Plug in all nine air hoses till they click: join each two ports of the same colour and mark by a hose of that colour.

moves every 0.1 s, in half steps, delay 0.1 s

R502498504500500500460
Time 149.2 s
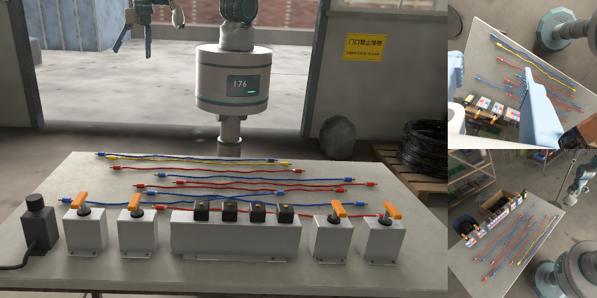C523 R433548553500600500596500527090e480414600

R512496501500496500460
R528494498499490498460
R557490494501480497500
R583486488502470495460
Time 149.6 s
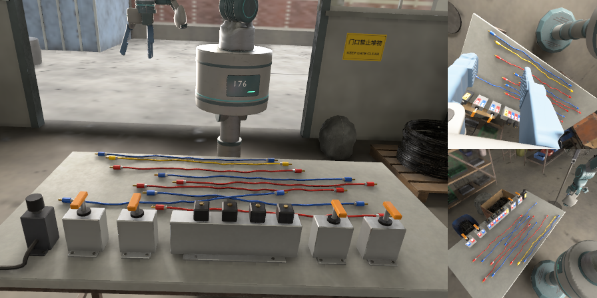C523 R438547552501600500594499533050e483413600

R601484484502462495472
R607482484502460495500
R608484486504460494500
R608484486504460494500
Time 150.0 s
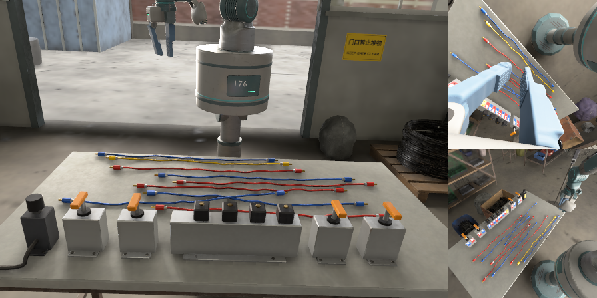C523 R459544549503600503582495557022e493410601

R607484484504460494500
R608482486504460494500
R608482486504458494500
R608482486504458494500
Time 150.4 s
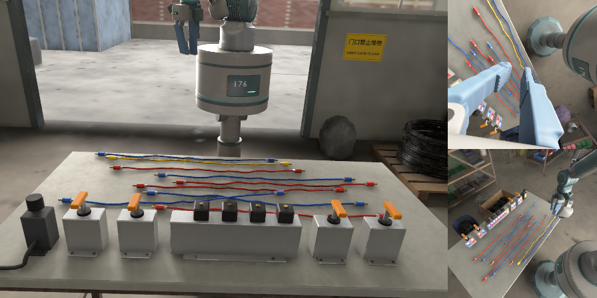C523 R480541546505600508563491577022e502408602

R607484484506460493500
R607484484506460493500
R607484484506460495500
R607482484505460496500
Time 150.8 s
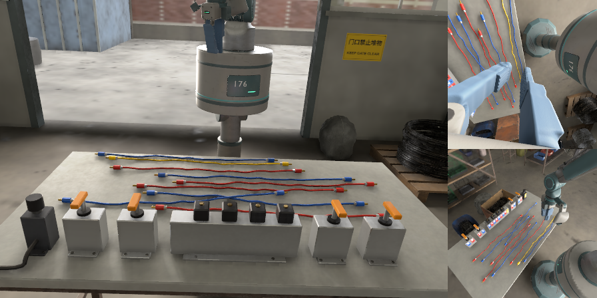C523 R501538542505599513538486591022e510407601

R607482484505460496500
R606484486505460496500
R605484485505460497500
R605484485507458497500
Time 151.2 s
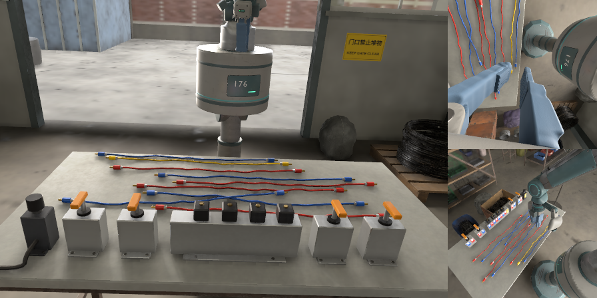C523 R522535539501598518512482598022e517408598

R606482482507458497500
R606484482506460499500
R606482482506460499500
R605484485506460499500
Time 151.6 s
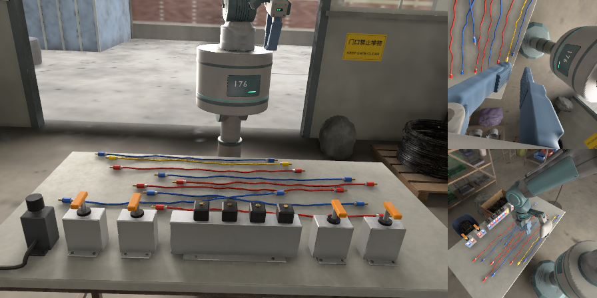C523 R544532536495597523484477596022e527410594

R603484484506460499500
R600484483504460500500
R586486485504468500500
R562490491504476498500
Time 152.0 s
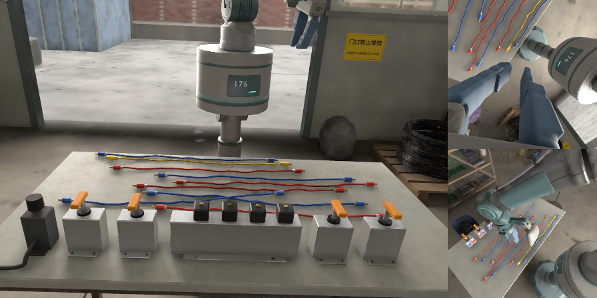C523 R563529532488596524459473587022e537414589

R533494496502486499500
R511496499
hold
hold
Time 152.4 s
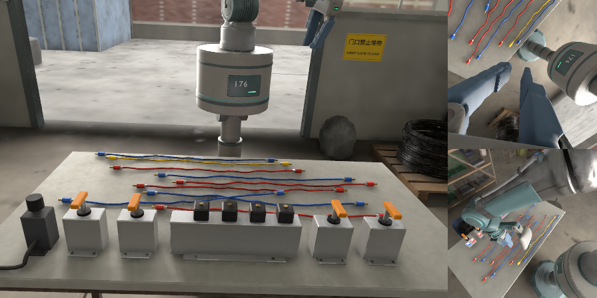C523 R568529532486596524454472584022e539416588

hold
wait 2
R497496503
hold
R497496503
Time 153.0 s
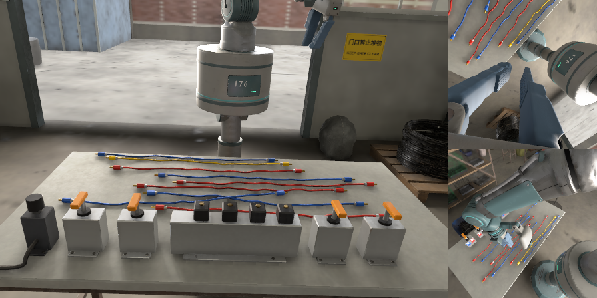C523 R568529532487596524454472584022e539416588

hold
hold
B501500499
B509501490
B522503476
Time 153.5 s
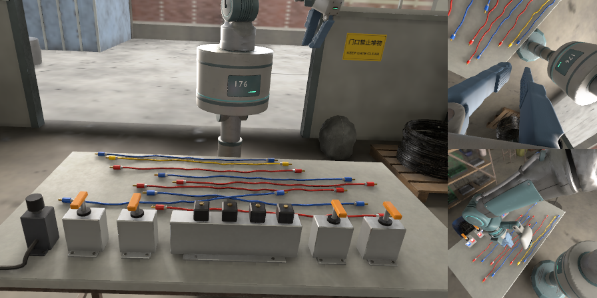C523 R567528531487596524454473585022e539416587

R498498496 B538505460
B549505449
B555505443
B554505443
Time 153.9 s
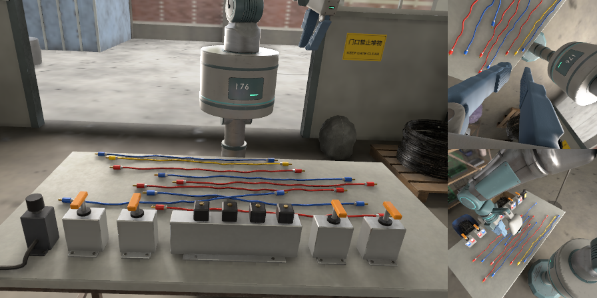C523 R559529507490596526466472590022e538416567

B549505448
B538505459
B524503474
hold
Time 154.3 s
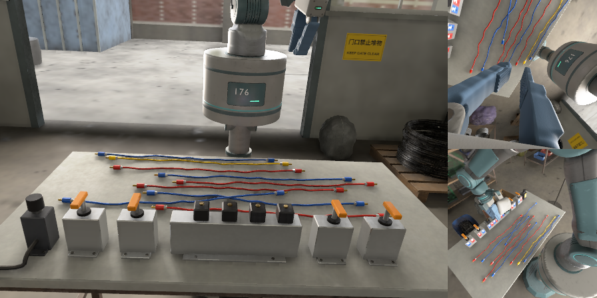C523 R548529488493596527477472593022e535415551

hold
hold
hold
hold
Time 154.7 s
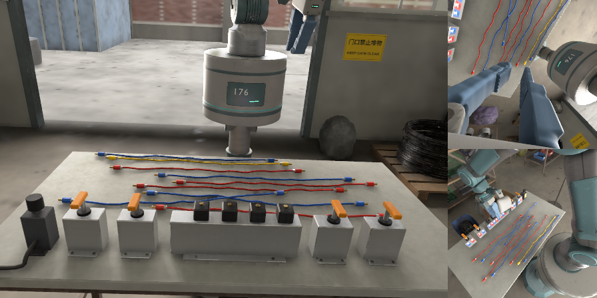C523 R548528489493596527477473593022e535415550

hold
hold
hold
R499498503
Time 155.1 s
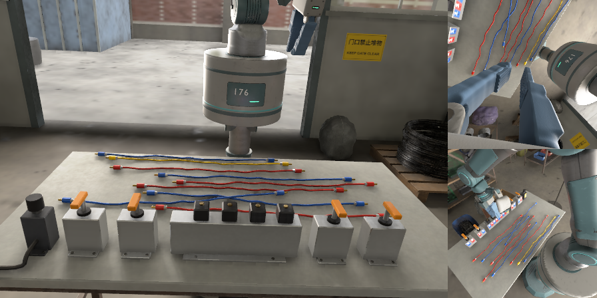C523 R548529488493596527477472593022e535415550

R498504501
R498512501e501516493
R499518503e500526496
R499526503e501534497
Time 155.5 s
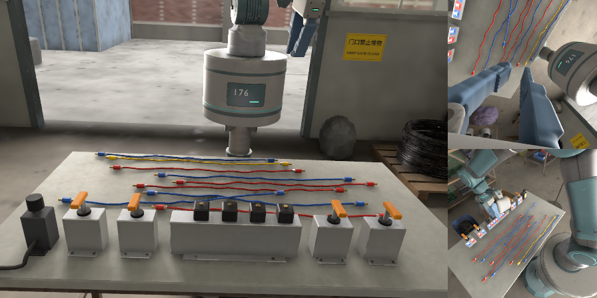C523 R548531488493596527477472593022e535418549

R499530503e501538497
R499540503e500544496
R499546503e501548493
R499552503e502550490
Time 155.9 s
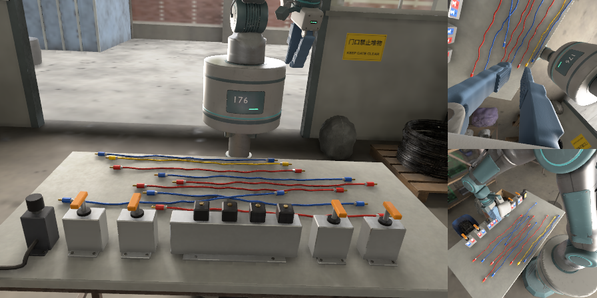C523 R548539488493596527477472593022e535426549

R499550503e501548493
R499544503e500548496
R499542503e500548496
R499542503e500548496
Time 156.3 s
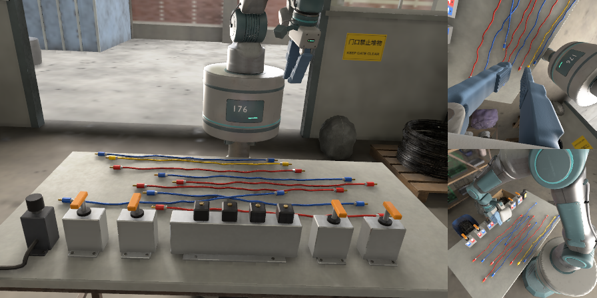C523 R548549488493596527477472593022e535435549

R499544503e500548496
R499542503e500548496
R497540503e500548496
R499542503e500548496
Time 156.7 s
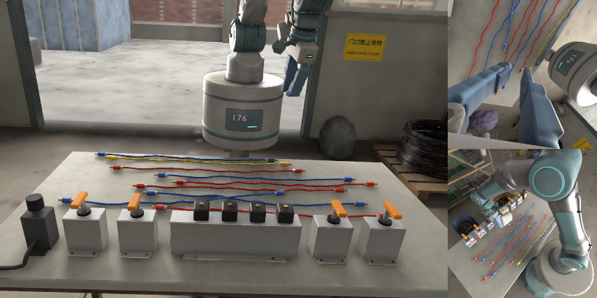C523 R548558488493596527477472593022e535444549

R499542503e500548496
R499544503e500548496
R499542503e500548496
R498544501e500548496
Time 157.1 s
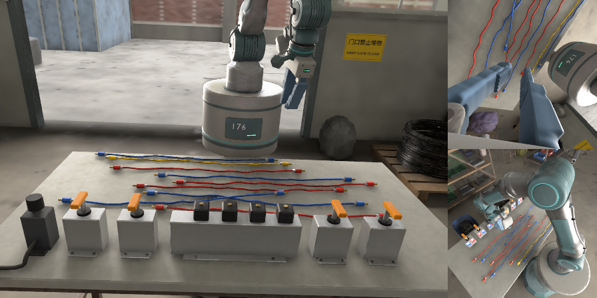C523 R548568488493596527477472593022e535453549

R498542501e500548496
R499542503e500548496
R499540503e501546497
R499540503e501546497
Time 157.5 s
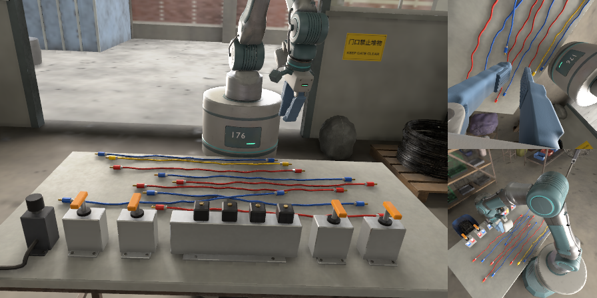C523 R548577488493596527477472593022e535462549

R499542503e500548496
R499542503e500548496
R499544503e500548496
R498542501e500548496
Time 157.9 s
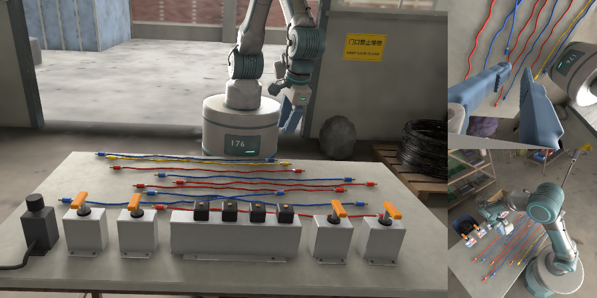C523 R548585488493596527477472593022e535471549

R499544503e500548496
R499542503e500548496
R499544503e500548496
R498542501e500548496
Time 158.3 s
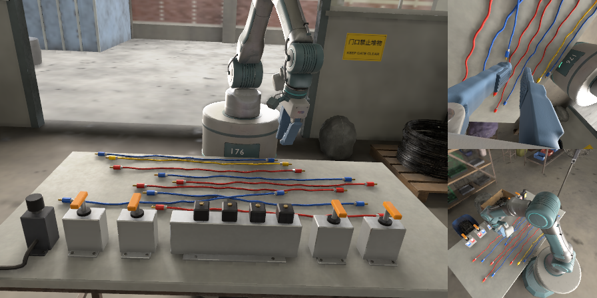C523 R548595488493596527477472593022e535480549

R498542501e500548496
R499542503e500548496
R499542503e500548496
R499544503e500548496
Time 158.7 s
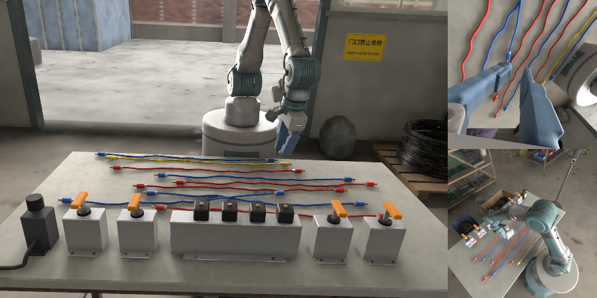C523 R548604488493596527477472593022e535489549

R499544503e500548496
R499544503e500548496
R499540503e501548497
R498536501e499546498
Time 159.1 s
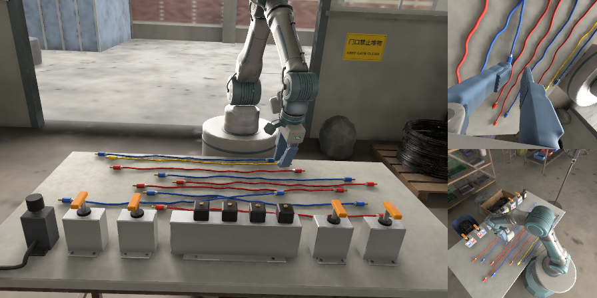C523 R548613488493596527477472593022e535499549

R498532501e500544500
R500524500e500536500
R499516503e499526498
R499508503e501514497
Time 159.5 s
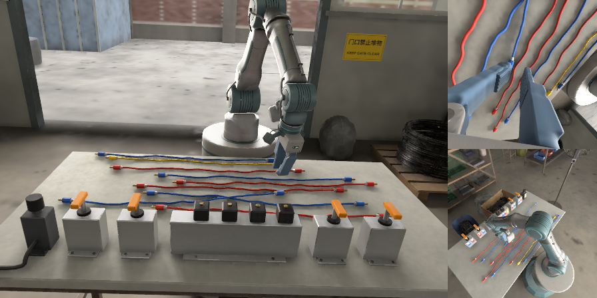C523 R548618488493596527477472593022e535505550

hold
hold
hold
R501510502
R503524501
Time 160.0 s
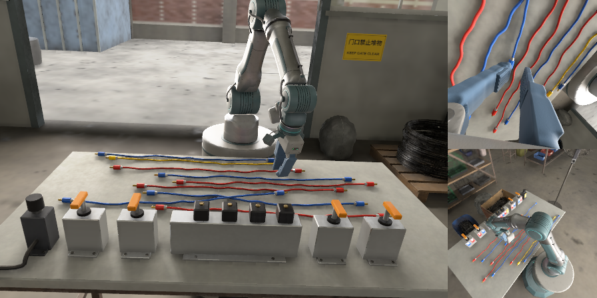C523 R548619488493596527477472593022e535506549

R504544500
R504554500
R503550501
R503534501
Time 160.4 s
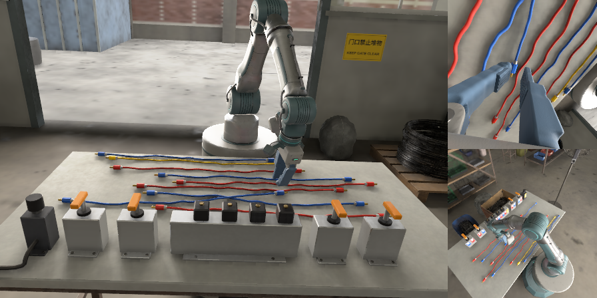C523 R549629488493596527477472593022e536509544

R501516502
hold
hold
R499498503
hold
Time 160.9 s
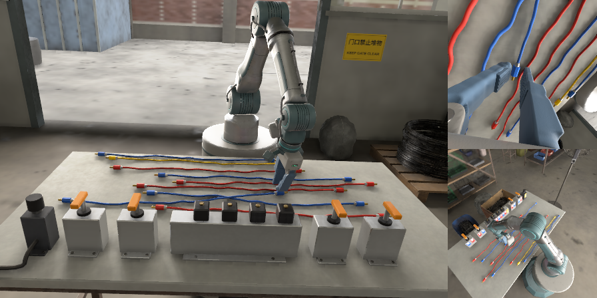C523 R549631488493596527477472593022e536510543

R497504503500502500500
R496514506500504500500
R493524510500506500500
R494528511
R495526504
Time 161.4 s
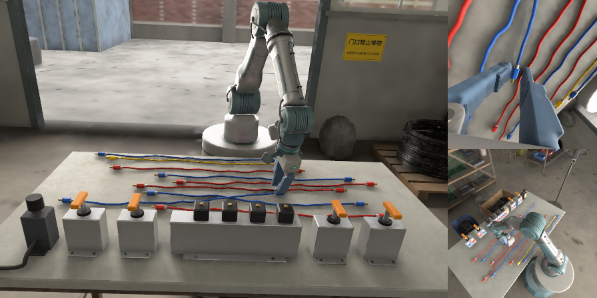C523 R548635489494596527480472594022e536511542

R501520493
R503514483
R503510483
R501510488
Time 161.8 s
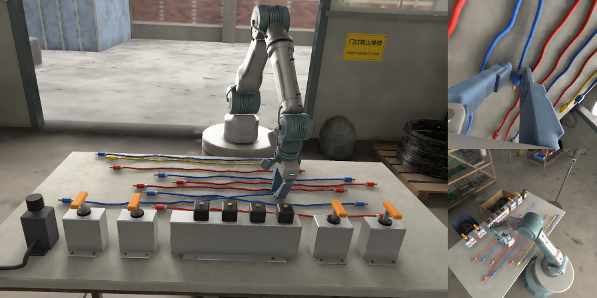C523 R549639487494596527480472594022e537514538

R499512498
R498512505
hold
hold
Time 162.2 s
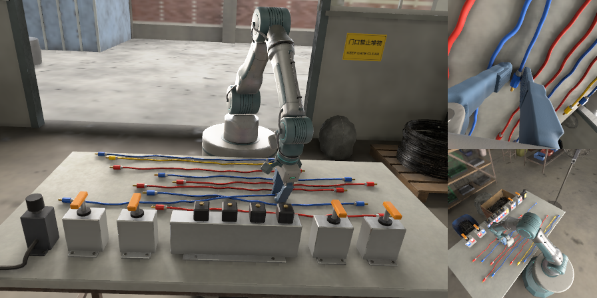C523 R549640486494596526480473594021e537514538

hold
hold
R499508507503502501496
hold
hold
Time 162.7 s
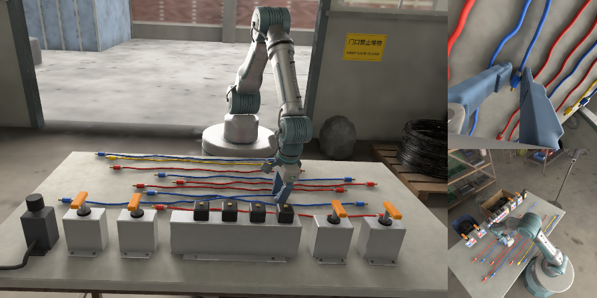C523 R549641486494597525480474595018e537514538

R497506508
R498504505503500501483
hold
hold
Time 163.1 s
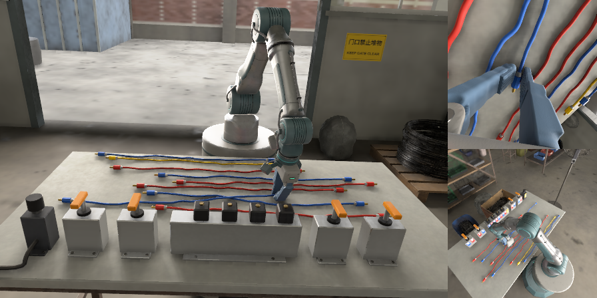C523 R549641486494596527480473594013e537515537

hold
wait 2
R498486505500504500500
R498464505498512501500
R502436499496524500500
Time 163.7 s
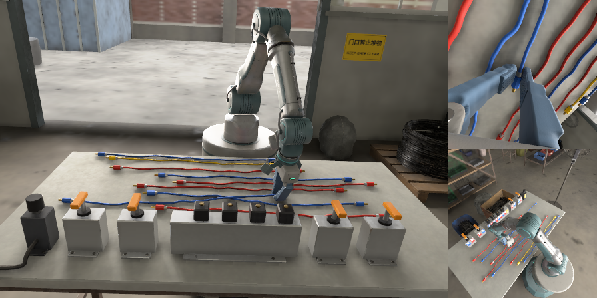C523 R549640486495596527482472594013e537513539

R506424493495534498500
R510438482495540498500
R515462475496540500500
R518482467496540500500
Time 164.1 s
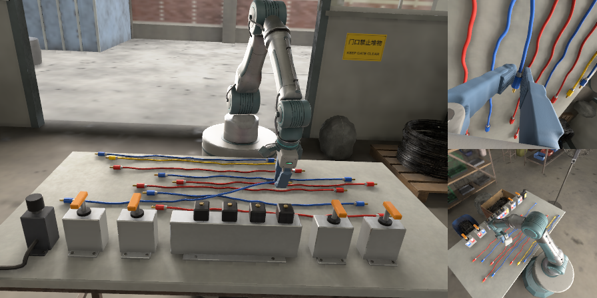C523 R550627484501597524505476597013e534509544

R518492467494540501500
R518494467494542501500
R518494467494542501500
R517494466495540503500
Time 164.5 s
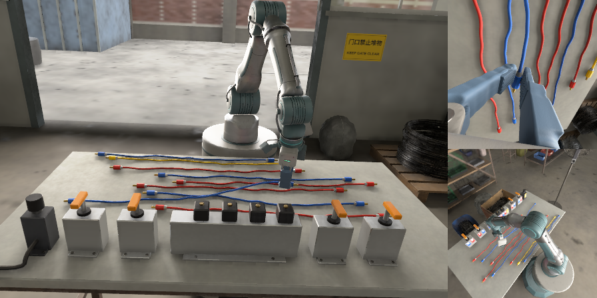C523 R554626477507598520533479592013e535510542

R515496466495540503500
R518494467495540503500
R518494467495540503500
R517494466493540503500
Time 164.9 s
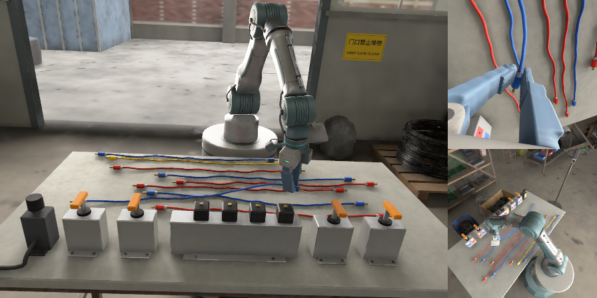C523 R558625470509599514558483580013e536512540

R515494466493542503500
R516494468495542504500
R515494466495540504500
R515494466495540504500
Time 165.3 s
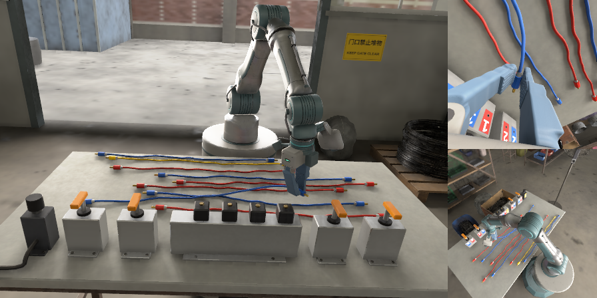C523 R561624463509599508579487560013e537514538

R515492466495540504500
R516494468497540503500
R516496468498540505500
R515494466498540505500
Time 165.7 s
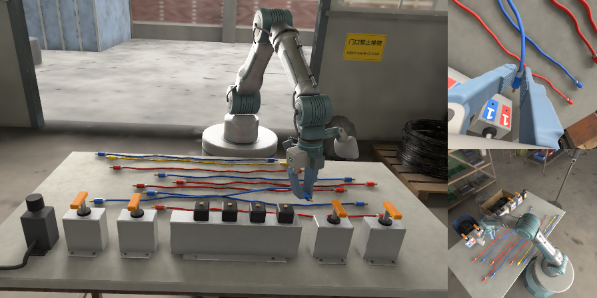C523 R565624456508600504593491536013e539516536

R515498465498540505500
R510514465497536503500
R507530464497532503500
R503538468499524503500
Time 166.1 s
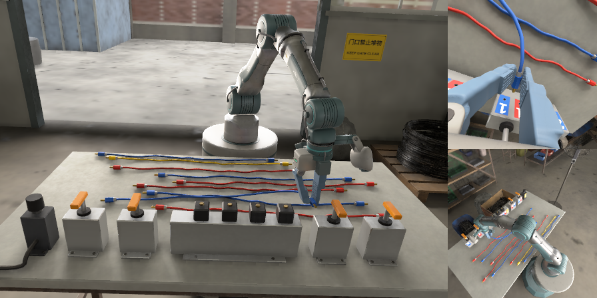C523 R568626449505600501599495511013e542522531

R501534473499516503500
R498522486
hold
hold
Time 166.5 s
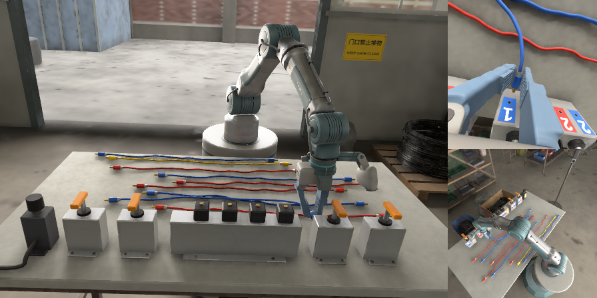C523 R568632444503600501600497501013e543526527

hold
hold
R498496490
R498494477
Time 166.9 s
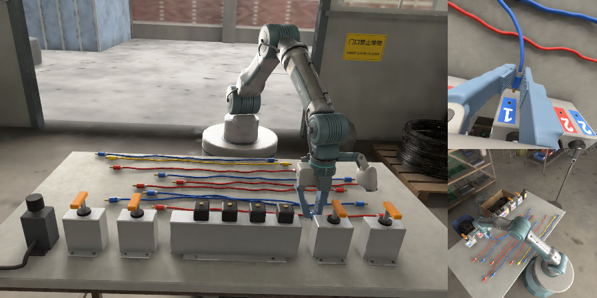C523 R568632443503600500600497501013e543526526

R497496469
R497496470
R497496475
R498496477497500499500
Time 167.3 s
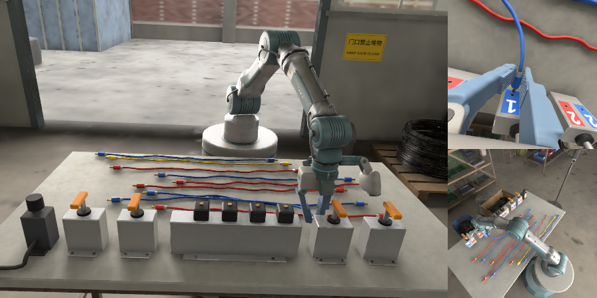C523 R568631437503600500600497501013e543531522

R498498481
R499496483
R498496486
R498496492
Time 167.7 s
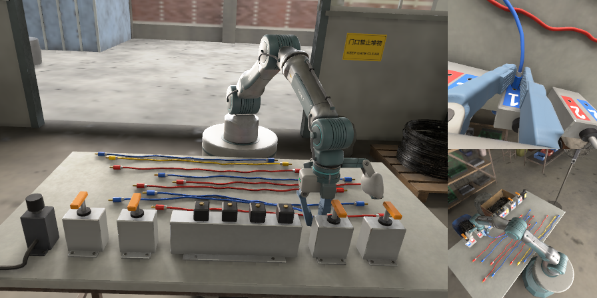C523 R568631434504600501600496501013e543533520

hold
hold
R499496487
R500498480496500500500
R499498474
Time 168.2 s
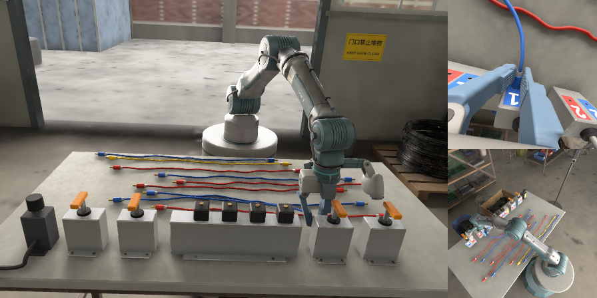C523 R568631433503600500600497501013e543534520

R499498474496500500500
R500498476
hold
hold
